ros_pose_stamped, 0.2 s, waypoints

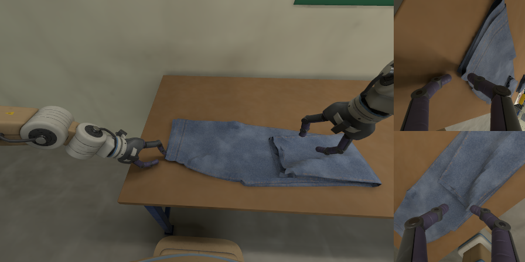R 399 -305 961, 25 5 -97, -74 -63 -22, 39, tips 0 -28 146, 0 28 147. L 399 156 833, 34 -53 -78, 49 -61 62, 29, tips 0 23 146, 0 -22 147. Base. Head 3 49. Camera 104 4 1319, 66 4 -75, 6 -100 0
right_pose: {position: {x: 0.3986, y: -0.3052, z: 0.9606}, orientation: {x: -0.898, y: 0.421, z: -0.103, w: 0.075}}
right_gripper: {position: 0.0395}
right_thumb: {thumb_x: 0.0000, thumb_y: -0.0282, thumb_z: 0.1464}
right_index: {index_x: 0.0000, index_y: 0.0279, index_z: 0.1470}
left_pose: {position: {x: 0.3990, y: 0.1560, z: 0.8332}, orientation: {x: 0.895, y: 0.301, z: 0.079, w: 0.321}}
left_gripper: {position: 0.0287}
left_thumb: {thumb_x: 0.0000, thumb_y: 0.0229, thumb_z: 0.1463}
left_index: {index_x: 0.0000, index_y: -0.0223, index_z: 0.1466}
base: {forward: 0.0000, left: 0.0000, turn_left: 0.000}
head: {pan: 0.058, tilt: 0.848}

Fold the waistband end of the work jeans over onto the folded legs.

right_pose: {position: {x: 0.3988, y: -0.3052, z: 0.9610}, orientation: {x: -0.898, y: 0.421, z: -0.103, w: 0.075}}
right_gripper: {position: 0.0394}
right_thumb: {thumb_x: 0.0000, thumb_y: -0.0283, thumb_z: 0.1463}
right_index: {index_x: 0.0000, index_y: 0.0280, index_z: 0.1470}
left_pose: {position: {x: 0.3992, y: 0.1580, z: 0.8390}, orientation: {x: 0.874, y: 0.350, z: 0.074, w: 0.328}}
left_gripper: {position: 0.0292}
left_thumb: {thumb_x: 0.0000, thumb_y: 0.0231, thumb_z: 0.1462}
left_index: {index_x: 0.0000, index_y: -0.0227, index_z: 0.1472}
base: {forward: 0.0000, left: 0.0001, turn_left: 0.000}
